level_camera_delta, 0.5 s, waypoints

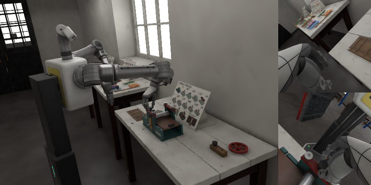R 18 591 1468, 0 100 0, -81 0 -58, 22, tips 15 31 134, 26 69 135, 6 71 135, -11 65 131. L -303 632 1752, 0 100 0, 13 0 -99, 38, tips 14 -24 134, 25 -78 136, 6 -78 136, -11 -78 131. Base. Camera 794, -3 31 95, 99 11 0

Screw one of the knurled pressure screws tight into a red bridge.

R499500499501626500485t502526491i496483494m500491497r500500500 L500500500500500500501t500501500i500500500m500499499r500499500 B500500500
